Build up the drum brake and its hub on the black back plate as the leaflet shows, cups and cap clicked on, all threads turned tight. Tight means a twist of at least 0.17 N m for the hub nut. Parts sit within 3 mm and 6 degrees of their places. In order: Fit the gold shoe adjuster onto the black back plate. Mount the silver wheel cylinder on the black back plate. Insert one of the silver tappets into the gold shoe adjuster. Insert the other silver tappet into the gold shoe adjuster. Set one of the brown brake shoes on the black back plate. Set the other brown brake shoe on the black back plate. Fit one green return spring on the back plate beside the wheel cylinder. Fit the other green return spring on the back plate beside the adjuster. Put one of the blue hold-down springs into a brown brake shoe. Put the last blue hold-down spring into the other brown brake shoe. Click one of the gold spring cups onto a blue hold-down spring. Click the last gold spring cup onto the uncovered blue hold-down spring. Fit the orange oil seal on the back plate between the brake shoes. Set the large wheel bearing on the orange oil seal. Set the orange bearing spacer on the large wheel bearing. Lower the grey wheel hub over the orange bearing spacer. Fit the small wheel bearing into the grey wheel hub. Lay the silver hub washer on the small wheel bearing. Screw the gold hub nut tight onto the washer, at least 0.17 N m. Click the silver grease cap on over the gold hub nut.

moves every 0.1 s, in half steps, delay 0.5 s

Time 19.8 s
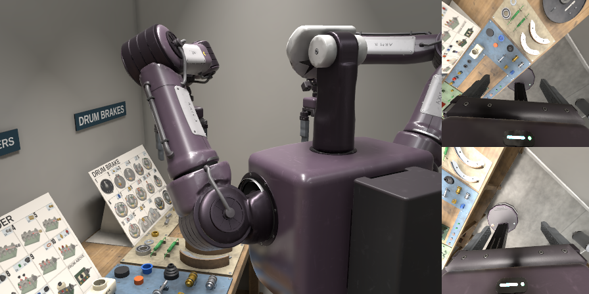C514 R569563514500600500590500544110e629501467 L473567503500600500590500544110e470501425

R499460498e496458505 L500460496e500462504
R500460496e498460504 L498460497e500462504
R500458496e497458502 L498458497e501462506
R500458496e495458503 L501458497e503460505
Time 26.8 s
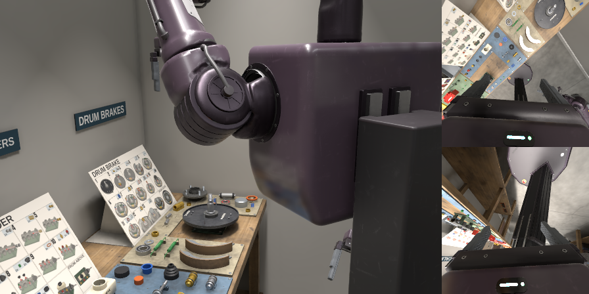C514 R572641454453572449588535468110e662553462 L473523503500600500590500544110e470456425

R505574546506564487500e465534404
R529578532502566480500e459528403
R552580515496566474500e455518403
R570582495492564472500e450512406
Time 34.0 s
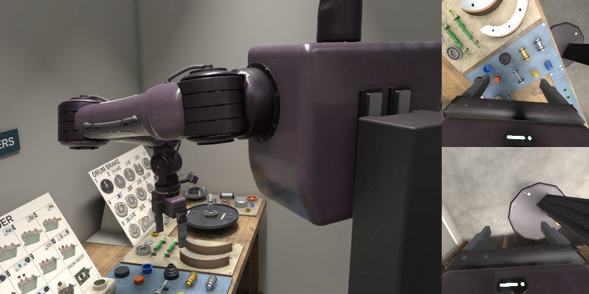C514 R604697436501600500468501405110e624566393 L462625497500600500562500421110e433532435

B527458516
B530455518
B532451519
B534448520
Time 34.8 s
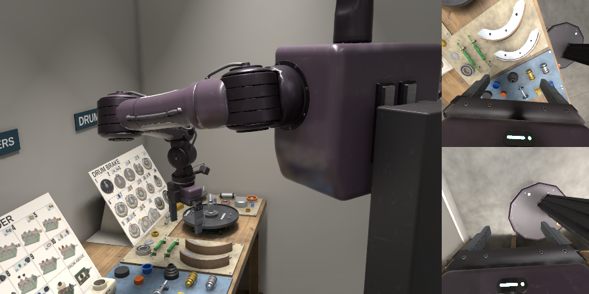C514 R619697472501600501476501403110e644566434 L473625521500600500568500427110e450532459

B538442523
B538442523
B538443522
B537444521
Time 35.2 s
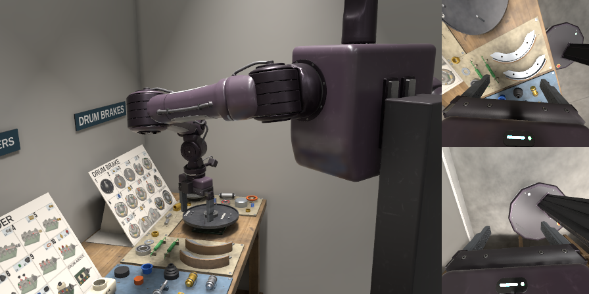C514 R627697498501600501481501402110e654566457 L479626538500600500572500431110e459532473

B535446521
B533449520
B531453518
B528456517
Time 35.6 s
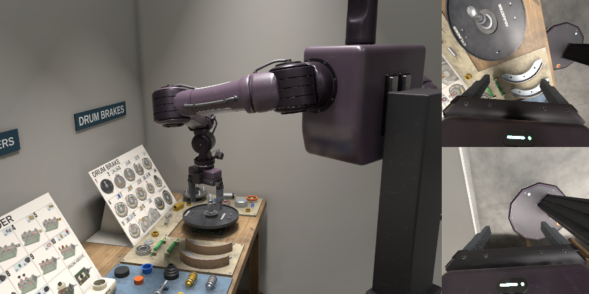C514 R637697534501600501489501401110e668566500 L486626563500600500578500437110e472532498

B526460516
B523465514
B520470511
B516475509
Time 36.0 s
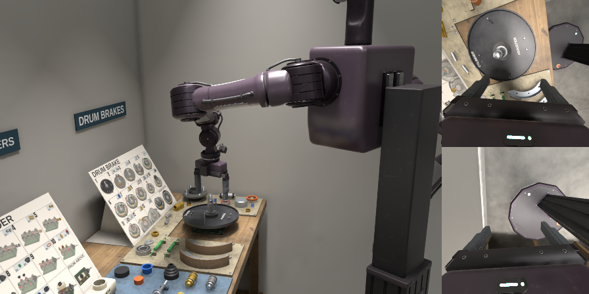C514 R642697561501600500495500400110e674566524 L490626581500600500581500441110e478532512

B512480508
B509486506
B505492503
B503497501
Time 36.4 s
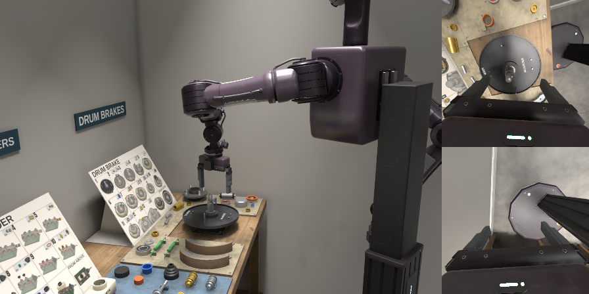C514 R646697586501600500500500400110e679565552 L492625598500600500584500446110e485532530

B507501500
R499500498 B517502500
B529502500
B538502500
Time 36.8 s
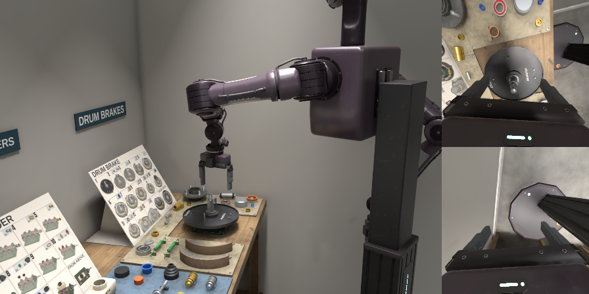C514 R647697595501600500502500400110e681565561 L493625604500600500585500447110e487532535

B544502500
B548502500
B549502500
B546503500
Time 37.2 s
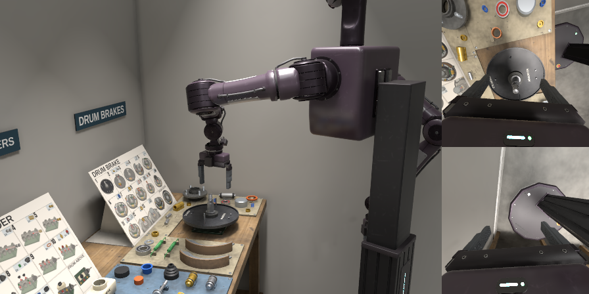C514 R643697598500600501503501400110e675566566 L490625606500600501585500448110e481532540

B541503500
B534502500
B525501500
B515501500
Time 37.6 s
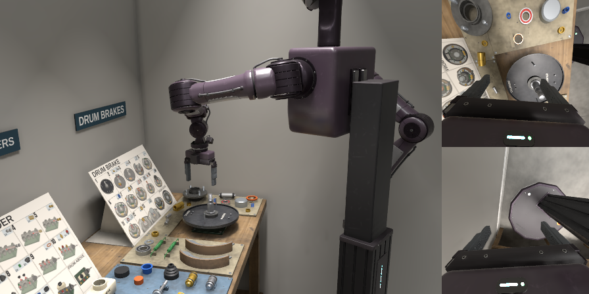C514 R627697612501600501503501400110e659566580 L473626621501600500585499448110e466532554

hold
hold
hold
hold
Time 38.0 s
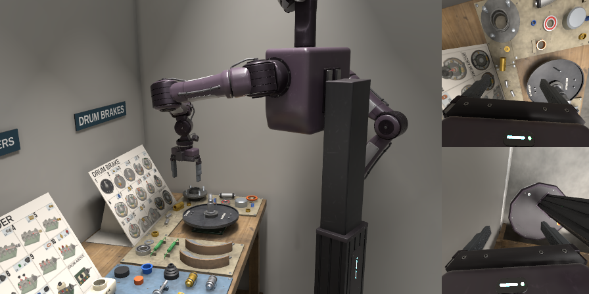C514 R614697623501600501503501400110e648566590 L460626632501600500585499448110e454532563

hold
hold
hold
hold
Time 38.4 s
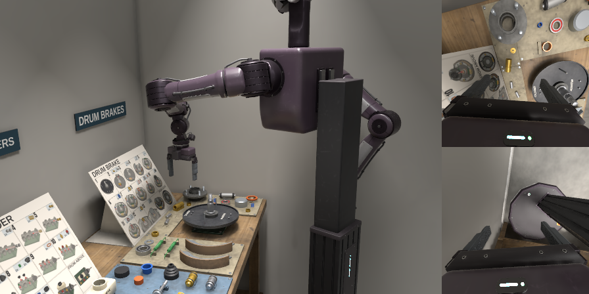C514 R612697625501600501503501400110e646565590 L458625633500600500585500447110e452532564

hold
R502500499
hold
hold
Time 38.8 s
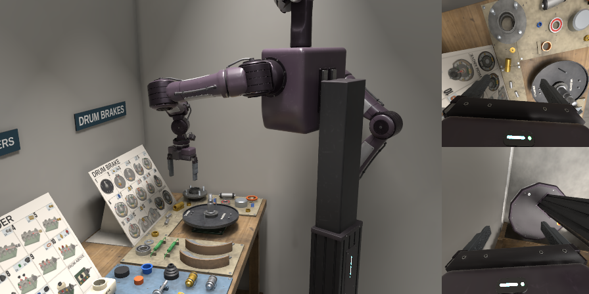C514 R612697625501600501503501400110e646566590 L458626633501600500585500448110e453532565

hold
hold
hold
L498502501500500500460
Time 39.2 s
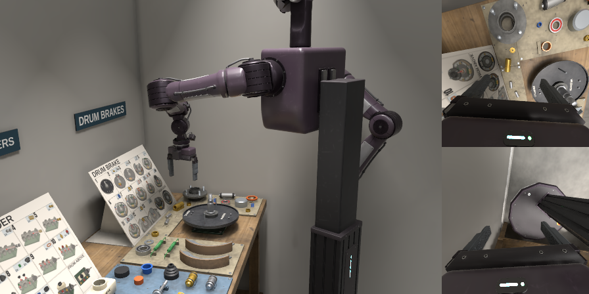C514 R612697625501600501503501400110e646566590 L459625633500600500585500448110e453532564

L493512504500500500460
L487536506500502500460
L480562510
L478578511501502502460
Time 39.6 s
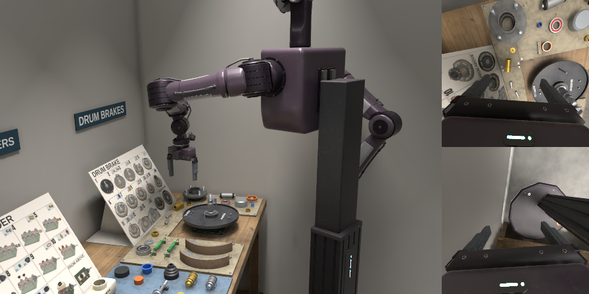C514 R612697625501600501503501400110e646566591 L458626633500600500585500448110e453532564

L482582509501502502460
L489566505501502502460
L497546502
L502528499
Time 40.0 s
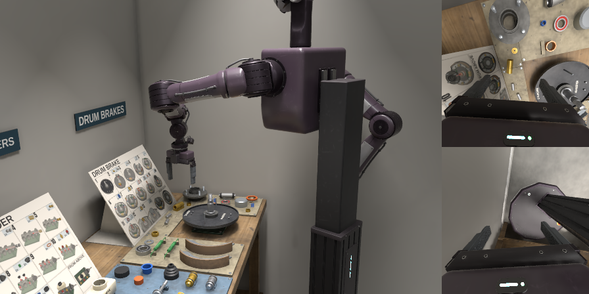C514 R612697625501600501503501400110e646566590 L455634635501600500585499447093e454536568

L502514499
hold
L502500499
hold
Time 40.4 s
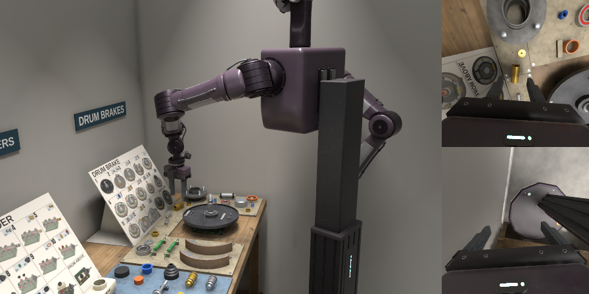C514 R612697625501600501503501400110e646566590 L452648636500600500584500446043e457542572

hold
hold
hold
hold
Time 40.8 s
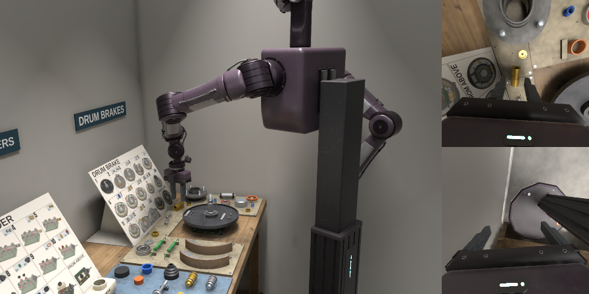C514 R612697625501600501503501400110e646566590 L452651636500600500584500446039e458544573

L501514497
L500530496
L501534497
L502530499500498500500
L502522499
L502512499
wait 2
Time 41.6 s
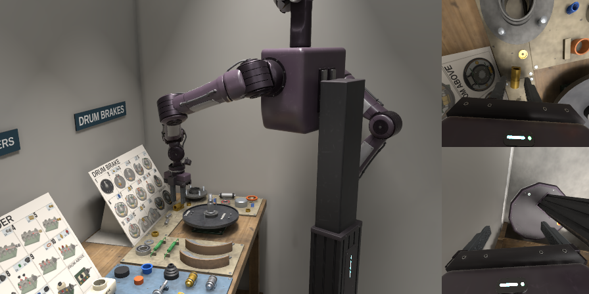C514 R612697625501600501503501400110e646566590 L452654636500600500584500446039e459546573

L502498499500500500461
hold
hold
hold
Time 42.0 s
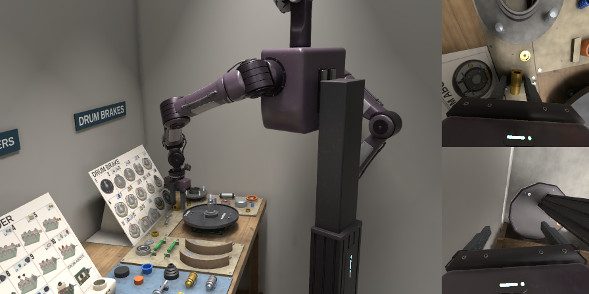C514 R612697625501600501503501400110e646566590 L452660636500600500584500446039e461549575

hold
hold
hold
hold
L501478497
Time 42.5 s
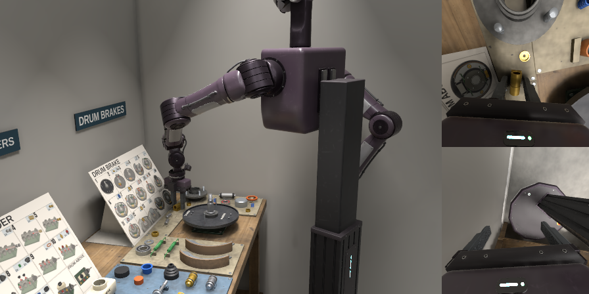C514 R612697625501600501503501400110e646566590 L452660636500600500584500446027e461549575

L506452494e482470485
L520430483500496500500
L537418468500492500500
L552422454500490500500
L563432445500488500500
L571444440499488498500
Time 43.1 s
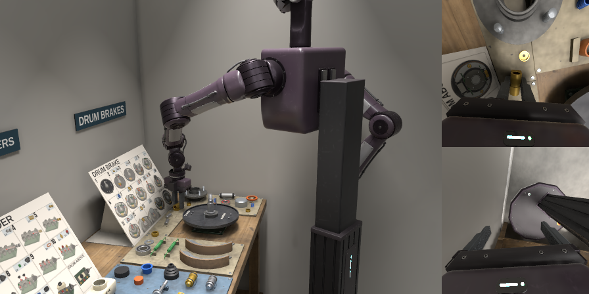C514 R612697625501600501503501400110e646566590 L452658636500600500584500446022e460548574

L575452438499490498500e491484451
L576458437500490500500e494484456
L580464435500490500500e494478464
L582472431499490498500e497480472
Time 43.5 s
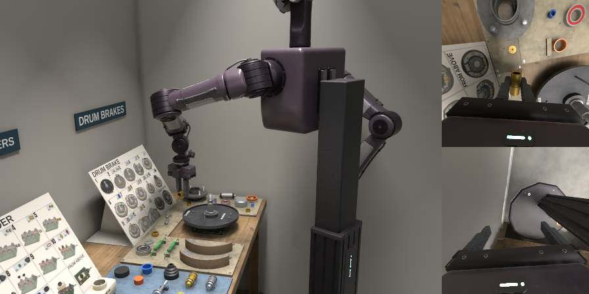C514 R612697625501600501503501400110e646566590 L461640628500600500588501452022e453539560

L582480431499490498500e497480480
L582492431499488498500e500488488
L580506432499488498500e503504493
L572536442500488500500
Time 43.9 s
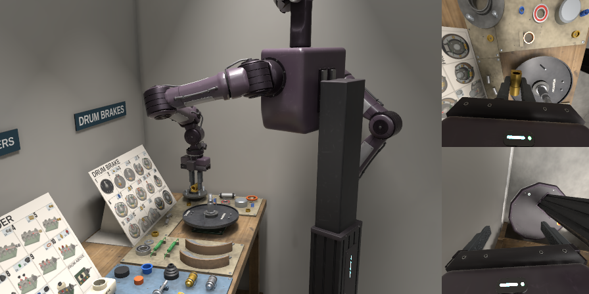C514 R612697625501600501503501400110e646566591 L475631616500600501591501458022e452536551

L556562454500490500500
L533566473500494500500e514550492
L514558489500496500500
L505542497
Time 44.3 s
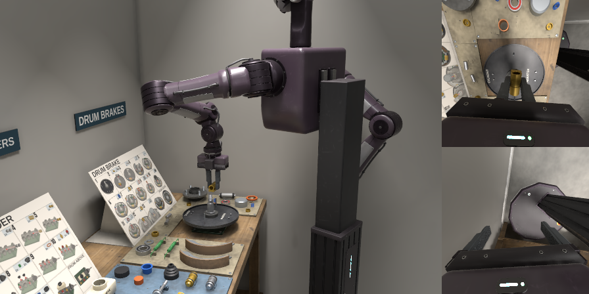C514 R612697625501600501503501400110e646566591 L493627601500600500594500466022e451532546

L502524499
hold
hold
L503498501
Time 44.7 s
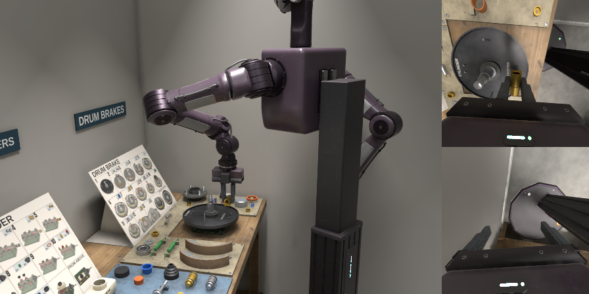C514 R612697625501600501503501400110e646566590 L505640590500600500597500474022e454543545

hold
hold
L502498499
hold
